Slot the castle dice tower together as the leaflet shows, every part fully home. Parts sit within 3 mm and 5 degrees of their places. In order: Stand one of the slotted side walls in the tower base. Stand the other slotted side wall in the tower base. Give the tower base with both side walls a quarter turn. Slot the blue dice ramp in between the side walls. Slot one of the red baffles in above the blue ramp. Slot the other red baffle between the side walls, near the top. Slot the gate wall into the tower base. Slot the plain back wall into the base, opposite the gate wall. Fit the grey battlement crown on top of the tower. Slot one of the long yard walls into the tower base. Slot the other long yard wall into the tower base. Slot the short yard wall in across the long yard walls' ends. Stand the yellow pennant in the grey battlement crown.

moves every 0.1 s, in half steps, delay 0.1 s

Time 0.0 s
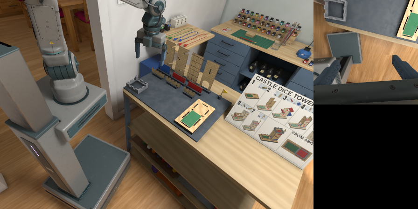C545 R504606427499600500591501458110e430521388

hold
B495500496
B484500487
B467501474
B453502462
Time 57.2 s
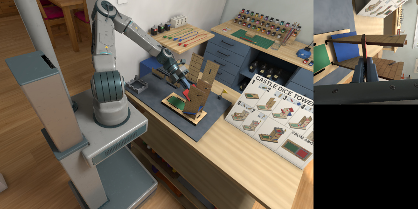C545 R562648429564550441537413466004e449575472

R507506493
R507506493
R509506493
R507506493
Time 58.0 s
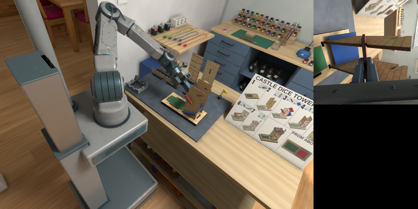C545 R565650426564550441537413466004e453577473

R507506493502500500500
R509506493
R506506495
hold
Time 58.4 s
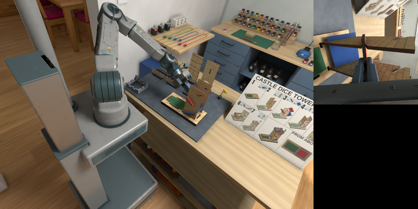C545 R567651425564550442537414466004e455578474

R500500500
hold
R500500500500500500511
hold
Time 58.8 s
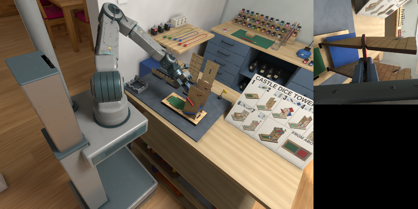C545 R567652425564550442537413466004e455578474

R500500500
hold
hold
hold
hold
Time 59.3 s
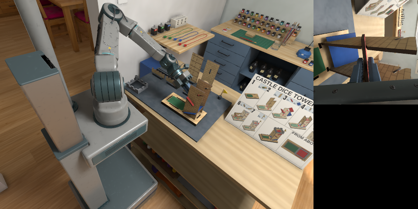C545 R567652425564550442537413466015e455578474

R493494507
R480484518500500500506
R464474536504502500500
R453470553508504499500
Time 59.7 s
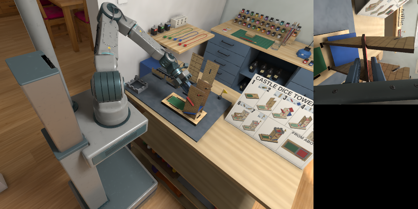C545 R566651426564550442537413466021e453577473

R453478571521512494500
R459492587537524486500
R471508589548534483500
R483520586554540482500
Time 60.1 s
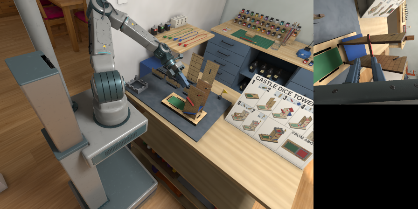C545 R556646440562555444529418451021e444571469

R496528579556544482500
R504532578556548482500
R508534578555550484500
R510534577553550484500
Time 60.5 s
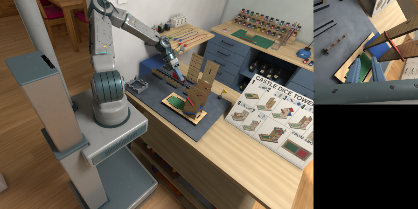C545 R554651457554568450499442419021e446572470

R512534577551552487500
R512532577549554489500
R512530579545556489500
R513530585543556489500
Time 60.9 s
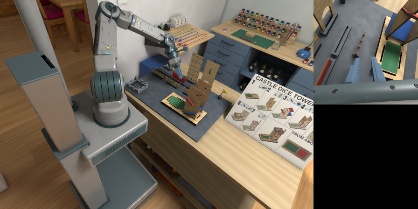C545 R556658473544580459462475411021e453577473

R511530585533546491500e534548519
R510530581523532494500e532548517
R509526563512518497500e526544513
R507520544
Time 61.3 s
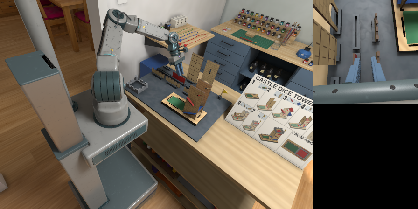C545 R559664490537586465434498425021e461586477

R504512522
hold
hold
R500500500
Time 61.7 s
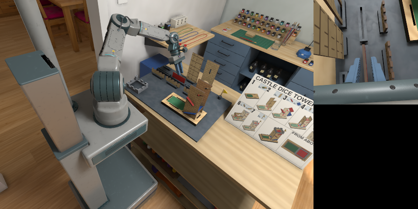C545 R559667496536587466431500427021e464590478

hold
R500506502
R502516502
R502526504502500500500
R502532502
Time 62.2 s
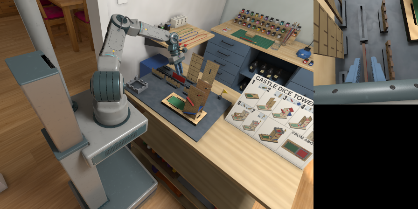C545 R559668496536587466432500427021e464591478

R502530500
R500526500
R500518500
R500510500500500500478
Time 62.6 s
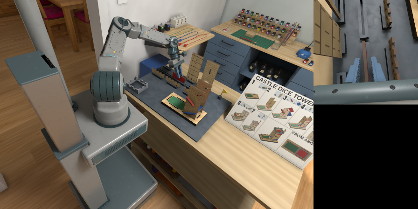C545 R560674497536587466432500427021e465594479

hold
hold
hold
hold
R500488500
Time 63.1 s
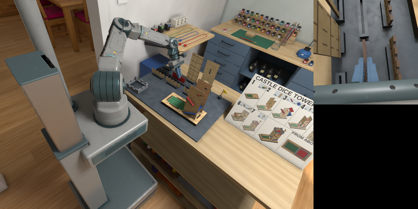C545 R560675497536587466432500427005e465595479

R500470500
R500448496
R497436488
R501430470504496502500
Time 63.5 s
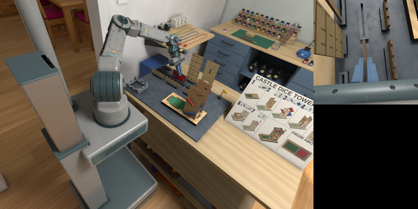C545 R560668496536587467432500427005e464592478

R509428449509492505500e490422477
R519430432517484510500e508394463
R528432425524474518500e532370444
R535436426530464521500e562350419
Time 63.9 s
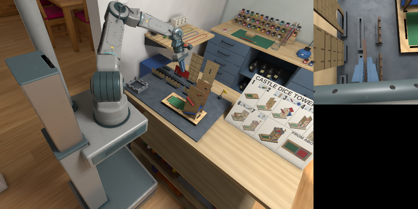C545 R562654486534591477438504422005e463576474

R539440428534458521500e588348396
R539444432538454520500e602358375
R539444432540452518500e605382364
R539444430542450514500e600410363
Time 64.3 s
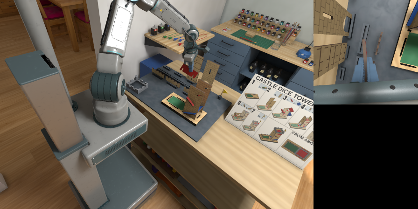C545 R570643471522597510462518409005e479546454

R537444430543450512500e591438374
R537446428545452507500e585464391
R541448427549452503500e583486409
R540450423550454501500e586504423
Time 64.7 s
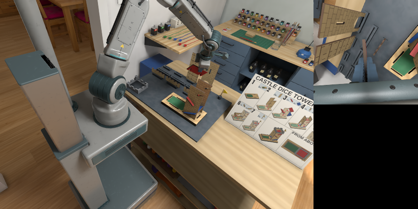C545 R577631457507589544491545411005e498532428

R540454419550456499500e591518432
R537460416550458495500e594530436
R537464412552460493500e598542436
R534470406551464491500e595550432
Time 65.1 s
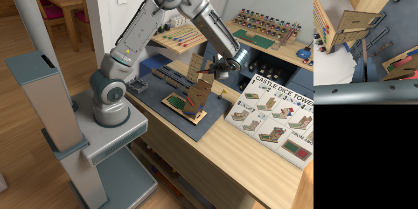C545 R585622441491569572517572433005e515534414

R532478398547468489500e591556428
R523496395535476490500
R516512398525484491500
R503530417515490492500e539532434
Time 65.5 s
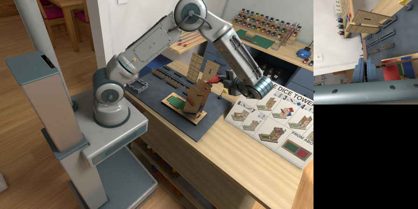C545 R591619420478547586534586462005e533545400

R492542439e525522447
R482540466
R479532490
R484518504
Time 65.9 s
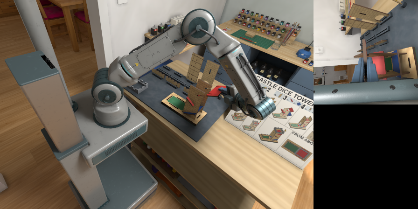C545 R589626409477543587537587467005e539550389

R492508503
hold
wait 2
R498500502
R495502507
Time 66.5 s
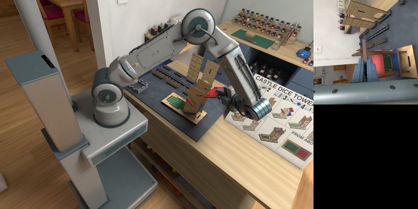C545 R588628409477543587537587467005e539550390

R491504509
R491504509
R493504507
R493506507
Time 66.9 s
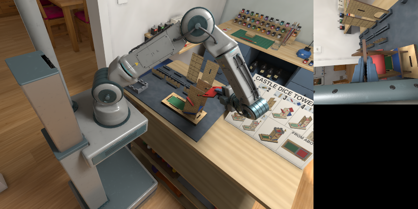C545 R586629411477543587537587467005e539549391

R493506507
R493506507
R493506507
R491506507
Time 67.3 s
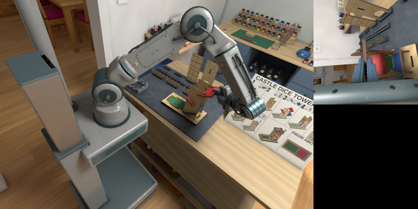C545 R585630412477543587537587467005e538549391

R491506507
R493504507
R493504507
R493506507
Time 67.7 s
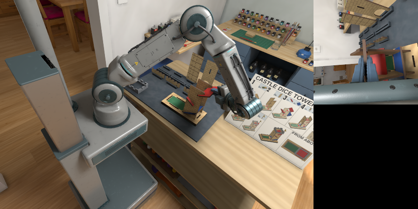C545 R583631414477543587537587467005e538548392

R491506507
R493506507
R493506507
R493506507
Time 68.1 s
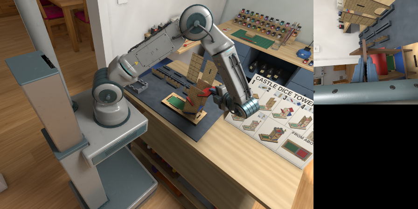C545 R582632415477543587537587467005e537548393

R491506507
R491506507
R493506507
R493506507
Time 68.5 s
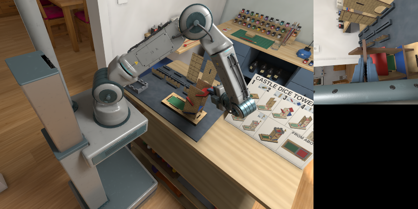C545 R580634417477543587537587467005e537548393

R493506507
R493506507
R493506507
R493508507
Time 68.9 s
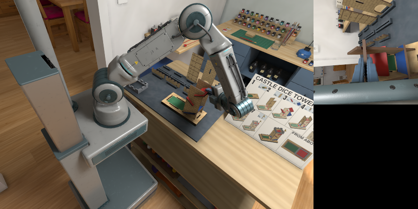C545 R579635418477543587537587467005e537548394

R493506507
R491506507
R492504505
hold
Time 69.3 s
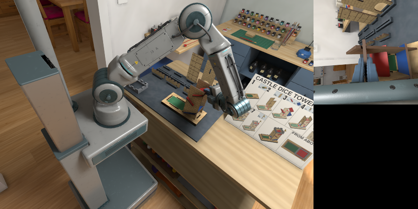C545 R577637419477543587537587467005e537548394

hold
R500502502500500500511
hold
R500500500
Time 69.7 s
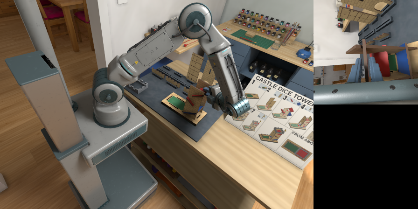C545 R577637419477543587537587467016e537547395

hold
R502498498
R511492491
R522484482500500500510
R528478475e508506495
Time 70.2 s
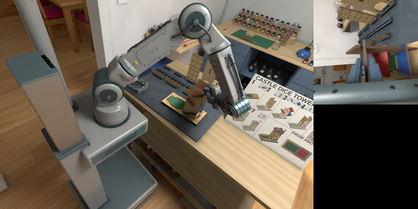C545 R578636419477543587537587467016e537548394

R528478479
R532478497
R540474514496502502500
R548470537485506510500
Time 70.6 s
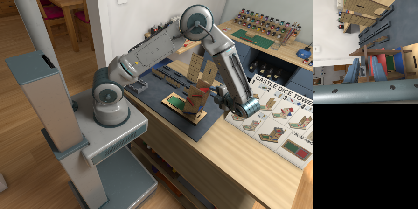C545 R584632415477543587537587467026e538549393

R554470557474512517500
R547478569460522522500
R536488575450530525500
R524494576446534526500
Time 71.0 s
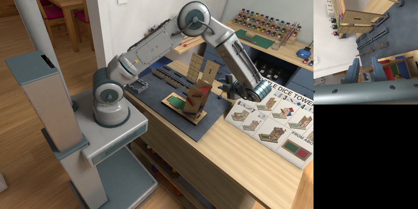C545 R594626425478555580525583450026e536547400

R516498577444538526500
R512502575446542522500e453494585
R506502576446544518500e453502589
R502502576447546516500
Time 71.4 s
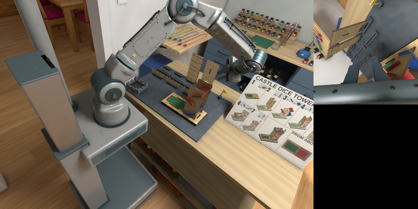C545 R598626441485579559495559419026e527544416

R504502574449550511500
R506502574450552507500
R504502576450552503500
R506500582454550499500
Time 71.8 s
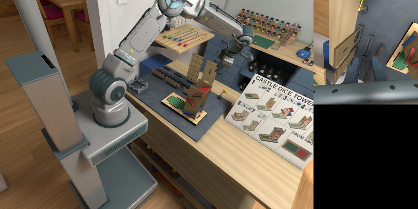C545 R598626456492595531461525411026e518548433

R509500584459546496500
R510500581472536497500
R509504571484522498500
R509510549494512499500
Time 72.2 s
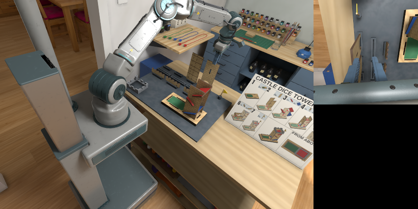C545 R600626473499600503436502424026e516560448

R507514529498504498500
R503510514
hold
hold
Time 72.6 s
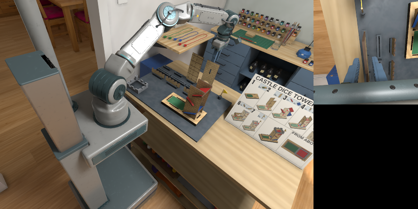C545 R601628480500600500432500427026e518566451

hold
R502510500
R502522500
R500532498e499514512
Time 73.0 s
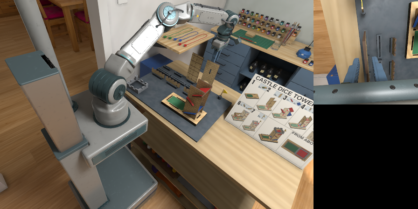C545 R601628480500600500432500427026e519566451

R500534500
R500530500
R500524500
R500516498
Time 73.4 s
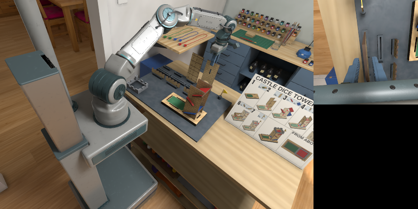C545 R601635480500600500432500427026e518569453

R500508500500500500474
R500504500
hold
hold
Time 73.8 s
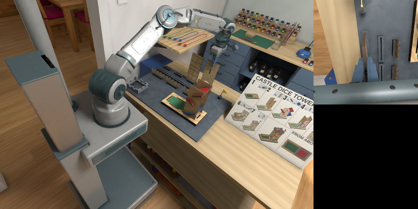C545 R601637480500600500432500427005e518569453

R500498500
R500484500
R500468498
R500464496
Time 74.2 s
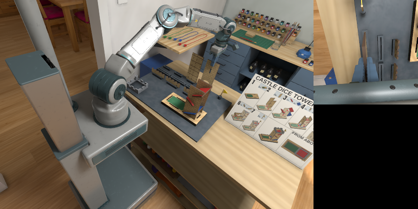C545 R601635480500600500432500427005e518569453

R497470490
R490472477500496500500
R480468460500490500500
R468464441500474500500
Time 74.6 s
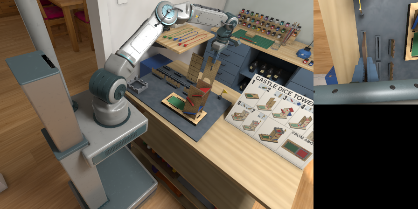C545 R600629477500600500433500426005e517565451

R459464430500456500500
R454466428500440500500e451428471
R451470435498432500500
R448476441498428500500
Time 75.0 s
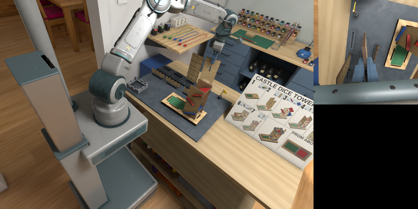C545 R592622463500600501461501408005e508551446

R444480444498426502500
R440486444500426502500
R440492446500426500500
R436502448500426500500
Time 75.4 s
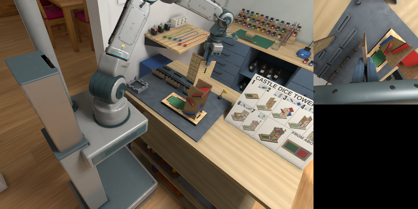C545 R580619452499600501511501401005e499538437

R436508448498428500500e458454446
R438520446498430500500
R442530442498434500500
R455536438500448502500
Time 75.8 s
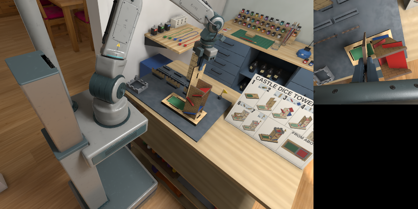C545 R567622441500600500558500419005e491528425

R470538439500466502500
R487534451500482500500
R495526468
R501512486
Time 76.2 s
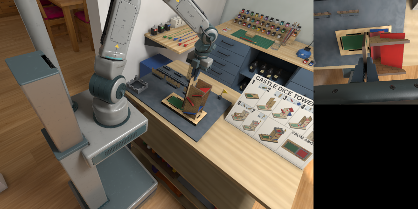C545 R562629430500600501575501434005e489524417

R500504496
hold
hold
R502502498
R504506498
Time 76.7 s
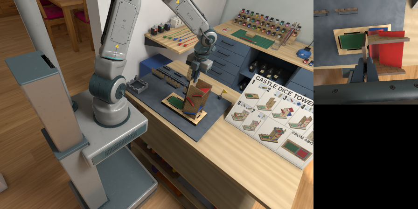C545 R562630429500600500575501433005e490524417

R506508495
R504508498
R502510498
R500510500
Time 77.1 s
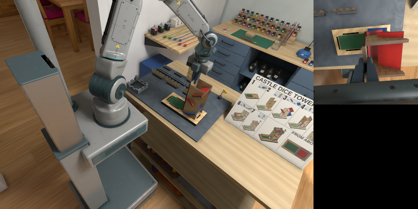C545 R563632428500600500575501433005e491524417

R500510500
R500510500
R500510500
R500510500
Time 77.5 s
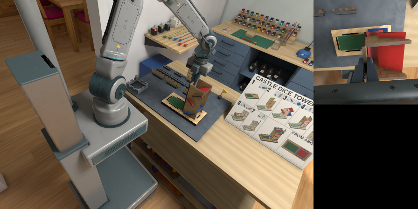C545 R563634428500600501574501433005e492525418

R500510500
R500510498
R500508498
R500506500
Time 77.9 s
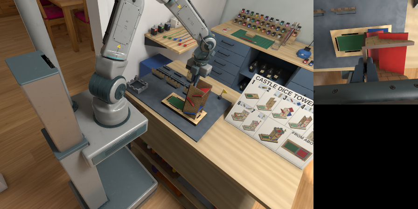C545 R563636428500600501575501433005e493526419

hold
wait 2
R500500500
hold
hold
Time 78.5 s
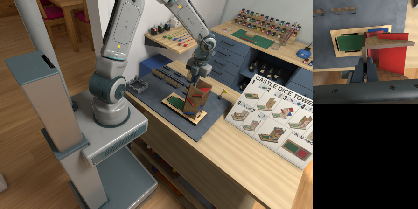C545 R563636428500600500575501433005e493526419

hold
R500500500500500500513
hold
hold
R500490500
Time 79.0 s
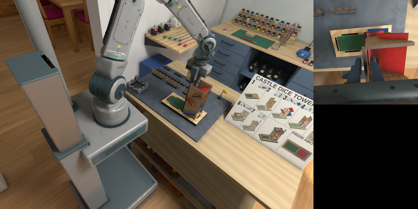C545 R563636428500600500575500433018e493526419

R500474498500500500506
R500462498
R500458500
R504464516500498500500
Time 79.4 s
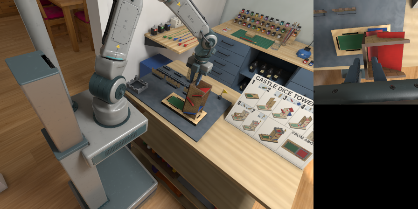C545 R563632428500600500575500433024e491524417

R509472533500494500500
R516480557500482500500
R522484576500468500500
R525488588500450500500
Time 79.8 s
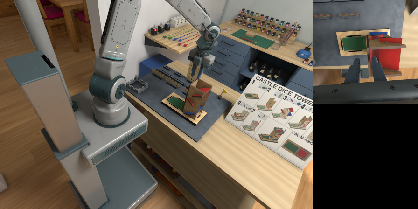C545 R564626434500600500578500437024e490524418

R527492590500436500500
R527496588500430500500
R525498586500428500500e528530539
R523500586500426500500
